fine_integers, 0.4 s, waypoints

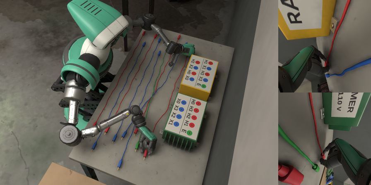R 544 -396 12, 4 -76 -64, 100 6 -1, 11, tips 15 29 124, 15 66 126, 6 44 74, -9 40 66, -21 39 60. L 573 372 12, -6 77 -64, -100 -8 0, 9, tips 15 -30 124, 15 -64 126, 6 -43 74, -10 -40 66, -21 -39 60. Base. Camera 667 -858 1209, -19 54 -82, 94 35 1
54436,-39576,1183,16373,17528,-7718,1056,1471,2911,12406,1482,6568,12553,623,4365,7413,-949,4027,6570,-2130,3908,5985,57261,37174,1189,-17729,16436,8379,895,1465,-2980,12429,1499,-6420,12565,616,-4329,7407,-962,-4013,6599,-2135,-3881,5967,0,0,0

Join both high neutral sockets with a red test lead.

54494,-39671,1239,16374,17540,-7719,1079,1489,2968,12398,1478,6493,12561,615,4379,7440,-949,4027,6577,-2112,3911,5997,57297,37153,1186,-17735,16505,8436,0,1517,-3529,12390,1619,-5558,12546,579,-4365,7361,-967,-4024,6547,-2116,-3880,5970,18,1,0
